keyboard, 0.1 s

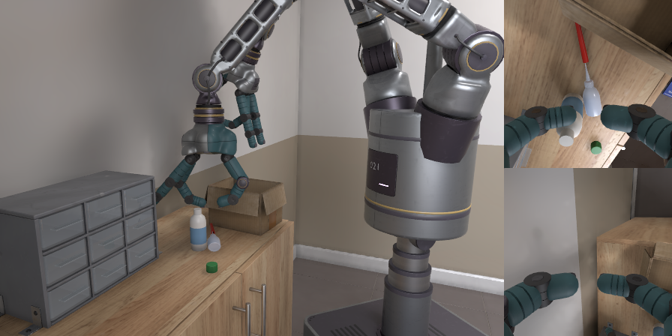R -118 128 1365, -41 89 22, 79 46 -39, 23, tips 0 -27 208, 37 161 210, 0 24 211, -37 164 207. L -114 335 1051, 1 100 -4, 100 -1 -3, 30, tips 0 31 208, 37 -164 206, 0 -27 210, -37 -163 208. Camera 442, 0 21 98, 100 0 0

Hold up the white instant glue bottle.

R> x1 L> f15
